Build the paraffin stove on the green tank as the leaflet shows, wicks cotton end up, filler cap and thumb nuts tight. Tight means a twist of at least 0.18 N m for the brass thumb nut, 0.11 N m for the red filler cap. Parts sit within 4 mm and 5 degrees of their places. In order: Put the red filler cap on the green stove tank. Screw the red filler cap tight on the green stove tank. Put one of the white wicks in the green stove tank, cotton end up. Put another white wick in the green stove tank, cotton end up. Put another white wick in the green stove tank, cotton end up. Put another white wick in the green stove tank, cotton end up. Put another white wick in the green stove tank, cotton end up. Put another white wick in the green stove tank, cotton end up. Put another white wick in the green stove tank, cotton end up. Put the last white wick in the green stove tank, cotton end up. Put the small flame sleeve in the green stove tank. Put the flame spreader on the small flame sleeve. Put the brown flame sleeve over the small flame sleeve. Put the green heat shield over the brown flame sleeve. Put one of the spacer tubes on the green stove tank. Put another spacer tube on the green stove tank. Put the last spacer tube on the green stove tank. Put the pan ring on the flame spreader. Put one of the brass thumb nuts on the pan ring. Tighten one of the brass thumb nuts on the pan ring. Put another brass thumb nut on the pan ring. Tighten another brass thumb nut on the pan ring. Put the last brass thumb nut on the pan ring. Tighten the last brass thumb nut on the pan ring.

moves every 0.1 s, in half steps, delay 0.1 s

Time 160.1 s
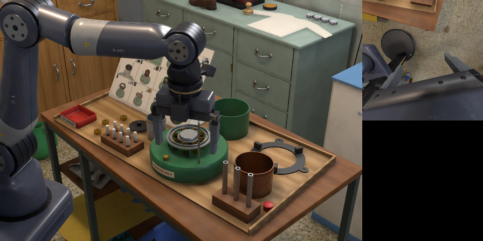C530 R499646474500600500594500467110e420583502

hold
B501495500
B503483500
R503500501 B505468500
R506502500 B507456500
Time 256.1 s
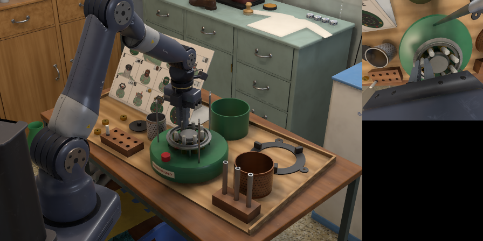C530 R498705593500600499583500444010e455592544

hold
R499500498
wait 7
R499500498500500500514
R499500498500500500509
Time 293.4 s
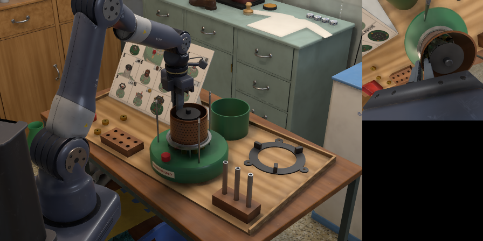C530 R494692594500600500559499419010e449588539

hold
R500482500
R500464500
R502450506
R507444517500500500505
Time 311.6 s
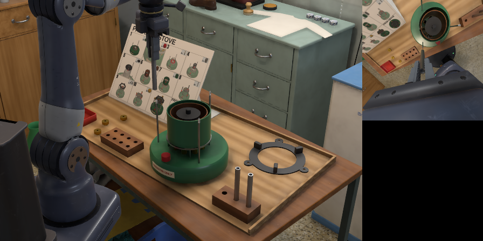C530 R478644589500600500552500415013e431579519

R502538499499502498500
R504536499
R502532499
R500530500
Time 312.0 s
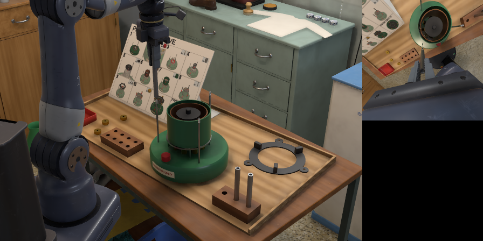C530 R478652589501600499551499414013e432579520

R499536498
R501546497
R502562499
R502578499
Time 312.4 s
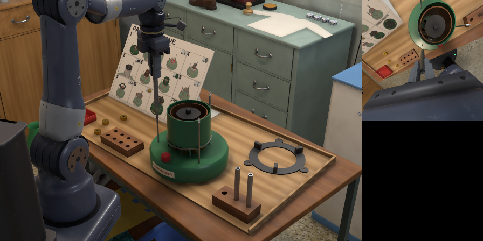C530 R478662589501600499552499414013e434580522

R500582500
R500582500
R501580497
R501574497
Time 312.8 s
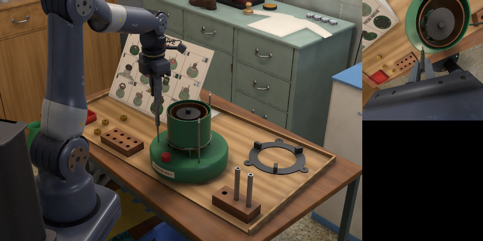C530 R478679589501600499552499414013e436581527

R500554500
R500534500
R500516500
hold
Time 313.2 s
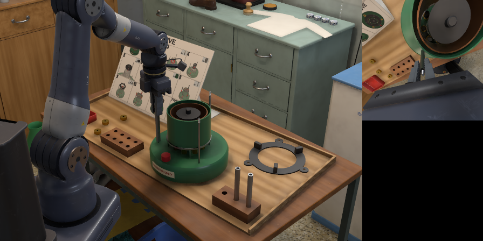C530 R478692589501600499552499414013e440583532

hold
R502500499500500500514
R502500499500500500509
hold
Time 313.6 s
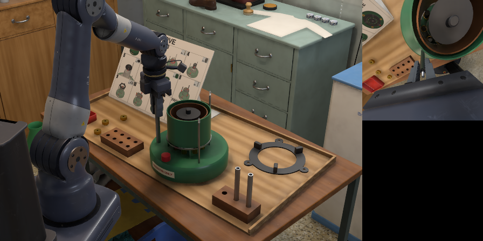C530 R479692589501600499552499414022e440583532

R499498498
hold
hold
hold
R499482498
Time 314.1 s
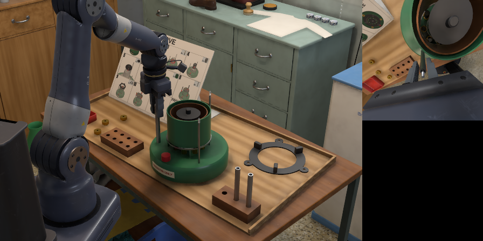C530 R479692589501600499552499414022e440583532

R499460498
R499430498
R503410495500502500504
R517404480500504500500
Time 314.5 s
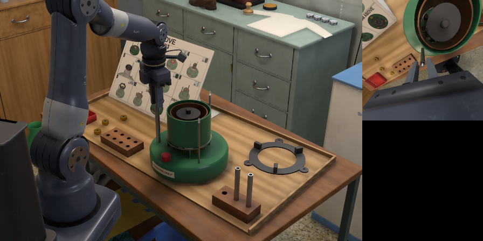C530 R479678588501600500551499414023e436581526

R534414462500506500500
R551432442501508502500
R562456426501510502500
R571472419500510500500
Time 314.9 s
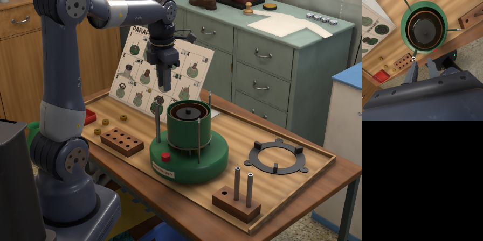C530 R489663577500600500546500411026e434579517

R572484416499510498500
R572492416497512499500
R570498417498512501504
R572506416500512500500
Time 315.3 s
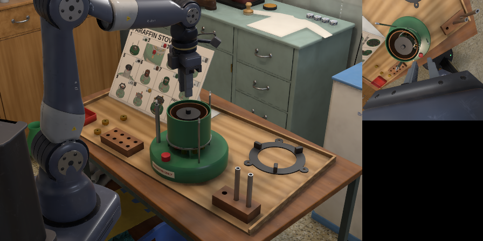C530 R504660558500600500538500408030e436579514

R574512416500512500500
R573518418498512501500
R571526419497512499500
R569536421499510498500
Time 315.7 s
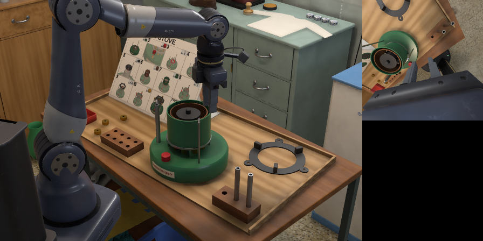C530 R518663542500600500531500405030e441580514

R564548425499510498503
R557566434498510501500
R545578450498508501496
R530586468499508498500
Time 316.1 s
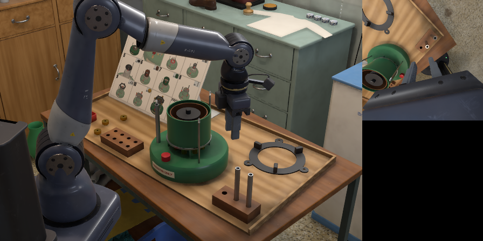C530 R531675527499600500524500403032e453583512

R514580485499506498500
R503560495
R499536498499502498500
R498516501
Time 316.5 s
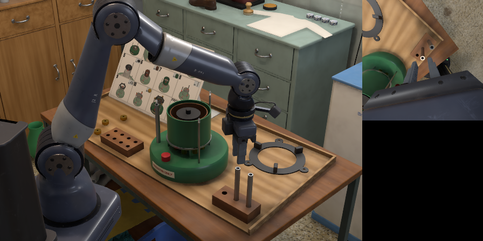C530 R534690524500600500520500402028e463587512

hold
hold
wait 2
R500514500
R498528501
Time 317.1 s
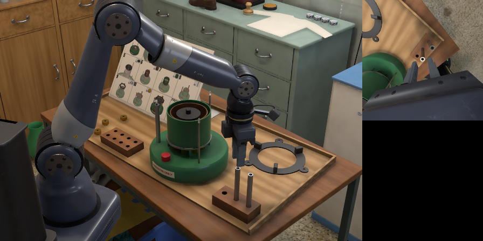C530 R534691524500600500520500402028e463587513

R498538501
R498542501
R500540500
R500534500498500501500
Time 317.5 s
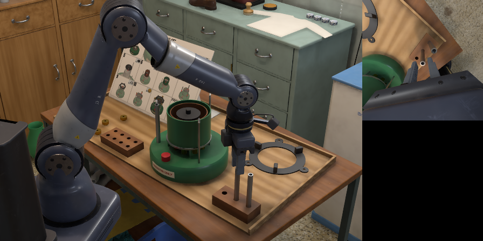C530 R534699524500600500520500402028e467589513

R498526501
R498518501500500500500
R497510499
hold
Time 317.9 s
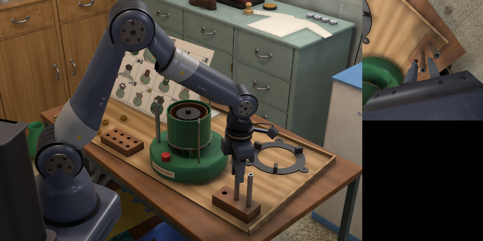C530 R534705524500600499520499402028e471592514

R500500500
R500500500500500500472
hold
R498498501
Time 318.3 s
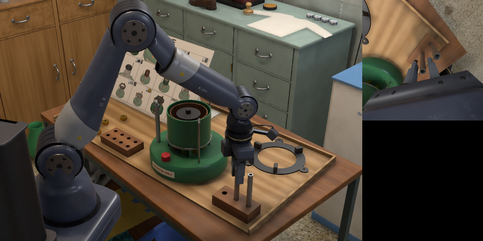C530 R534706524500600499520499402023e471592514

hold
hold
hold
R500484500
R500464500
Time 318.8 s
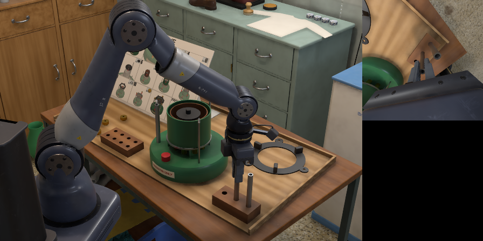C530 R534706524500600499520499402013e471592514

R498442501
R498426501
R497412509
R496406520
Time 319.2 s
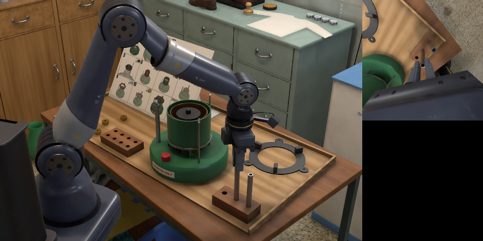C530 R534692524500600499520499402012e463587513

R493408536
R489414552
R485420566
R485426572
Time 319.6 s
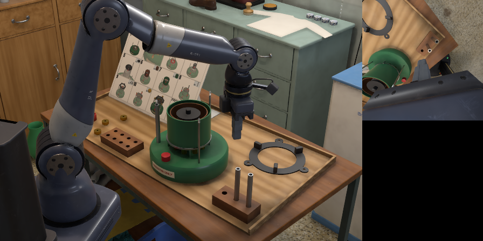C530 R532672534500600499520499402000e455584515

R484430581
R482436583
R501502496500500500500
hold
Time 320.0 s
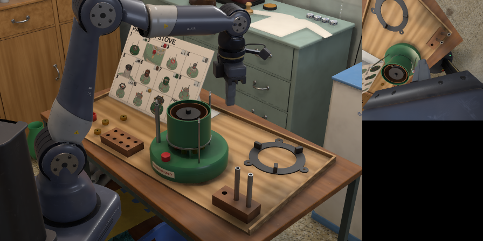C530 R529659549500600499519499402000e453583518

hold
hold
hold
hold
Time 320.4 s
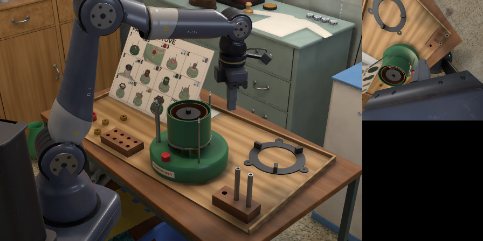C530 R530662544500600499520499402000e453583517

hold
R500508487500500500514
R504520473500500500518
R509540455
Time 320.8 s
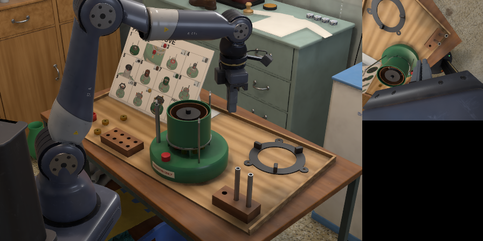C530 R531665541500600499519499402012e454583516

R510558440500500500516
R511572436
R509578443502500499500
R506576454
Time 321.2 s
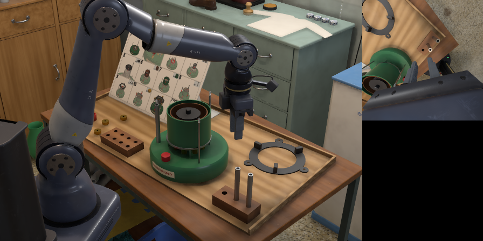C530 R533677530500600499520499402028e457584514

R505568469
R503548484
R501528496
R497512499
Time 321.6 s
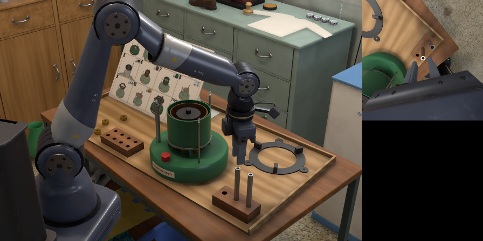C530 R534690524500600500520500402028e463587513

hold
hold
hold
R500500500
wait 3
R498512501
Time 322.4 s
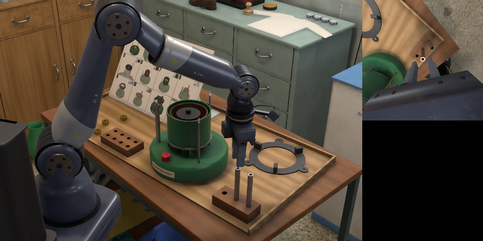C530 R534692524500600500520500402028e464587513

R500526500
R500536500
R499542498
R499540498
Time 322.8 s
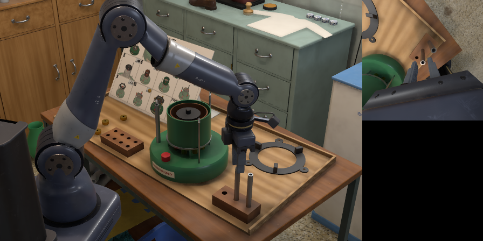C530 R534698524500600500520500402028e466589513

R500532500
R498526501
R498518501
R498510501
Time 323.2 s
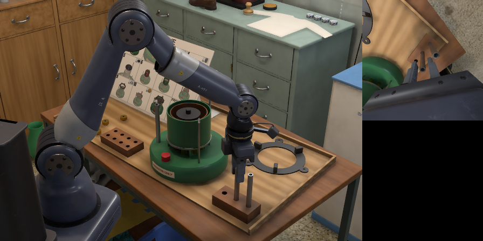C530 R534705524500600500520500402028e470591514

hold
hold
R499500498499500498472
hold
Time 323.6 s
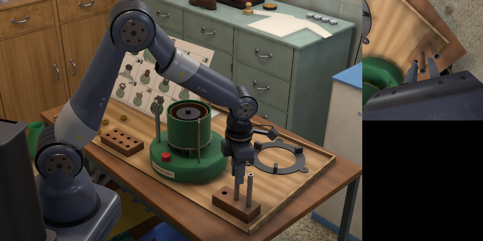C530 R534706524500600500520500402028e471592514

R498498501
hold
hold
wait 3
R500484500
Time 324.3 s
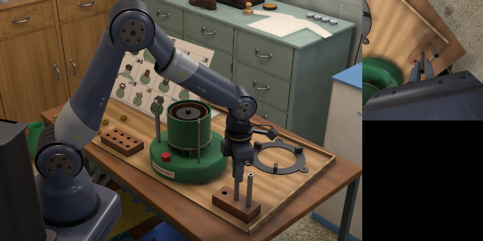C530 R534706524501600500520500402013e471591514

R500464500
R497442499
R496428501
R497414509
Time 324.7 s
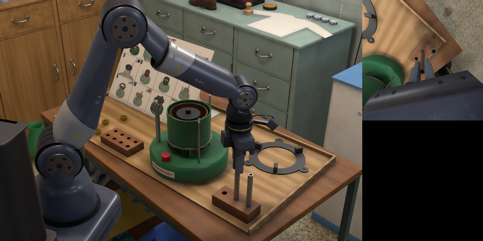C530 R534697524501600500520500402013e467589513

R496406520
R493408536
R490412554
R486420567501500502500
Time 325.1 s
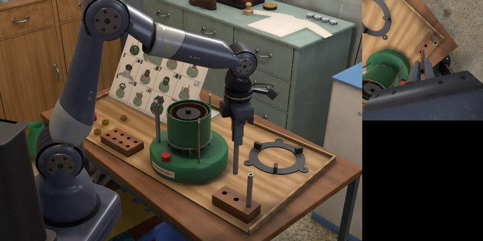C530 R533676530501600500519499402013e458585513

R486428574
R485432578
R482436583
R483440585
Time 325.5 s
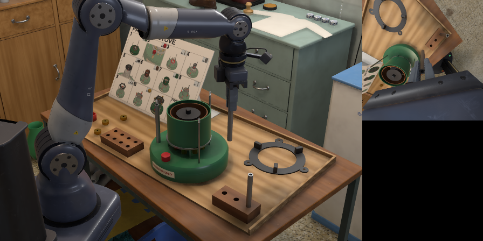C530 R529659549500600499519499402013e452583518

R484444587
R482448590
R481452592
R481456592
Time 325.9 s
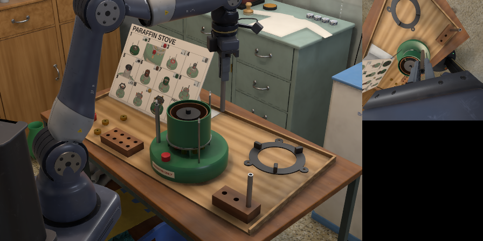C530 R526648566500600499519499402013e453584523

R480460596
R481466598
R482478594
R483496585
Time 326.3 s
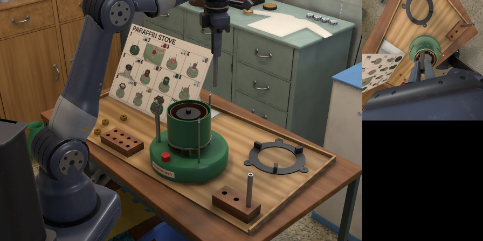C530 R522640590500600499519499402013e458590536

R486514569
R491522543
R495522516
R498512501
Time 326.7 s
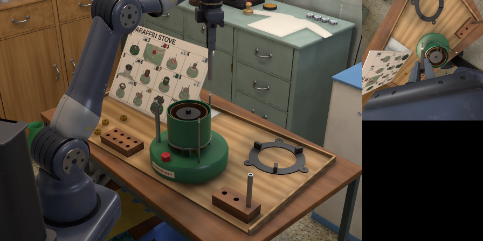C530 R520644601500600499519499402013e459593542

hold
hold
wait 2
R499514498
R500530500
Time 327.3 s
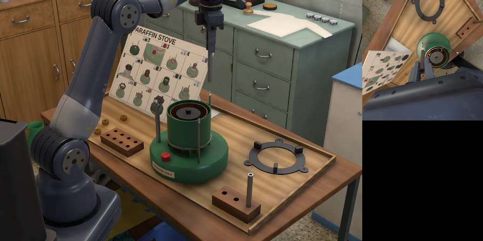C530 R520645601500600500519500402013e459593542

R502536499
R501536497
R499530498
R497528499
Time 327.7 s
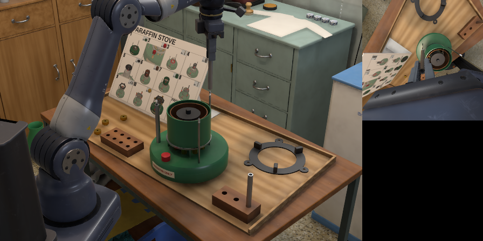C530 R520653601500600500519500402013e459593542

R499536498
R499548498
R499564498
R499576498
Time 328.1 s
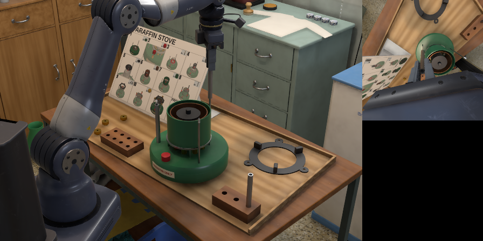C530 R520661601500600500519500402013e460594542

R499582498
R499582498501500497500
R499578498
R499572498
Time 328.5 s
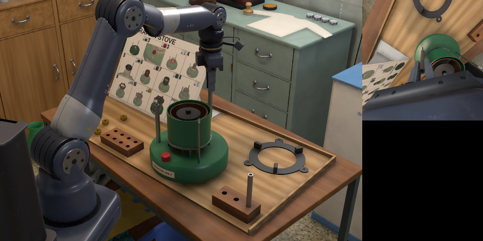C530 R520681601501600500519500402013e462596545

R499554498
R499532498
R499514498500500500500
hold
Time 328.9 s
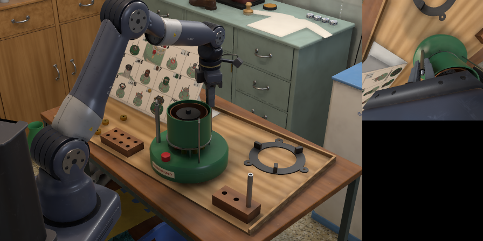C530 R520691601501600500519500402013e464598547

hold
hold
R499498498500500500514
R499498498500500500509
hold
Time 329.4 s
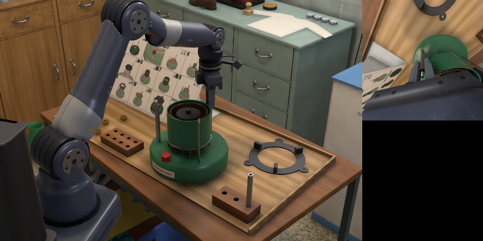C530 R520692601501600500519500402013e464598547

hold
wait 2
R500482500
R499460498
R499430498
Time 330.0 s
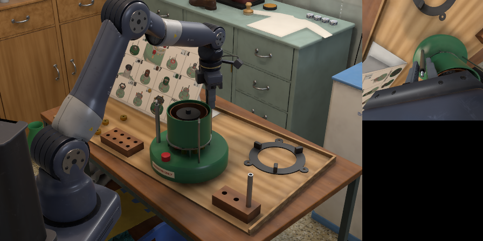C530 R520690601501600500519500402022e464598547

R500406494500500500505
R506402473
R513410448
R519434421
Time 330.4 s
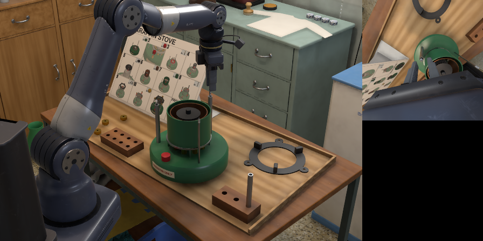C530 R521670597501600500519500402027e460592539

R522456405
R526472395
R527484393
R526492391
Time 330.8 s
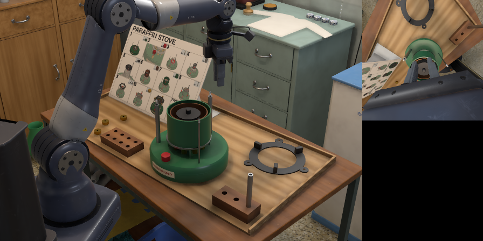C530 R526661576501600500519500402027e457587528

R527498393
R527504393
R529508392498500501504
R527514393
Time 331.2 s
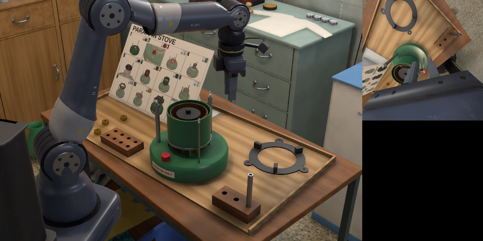C530 R532661555501600500519500402027e456585521

R526524395
R525534400
R524544404
R521562416
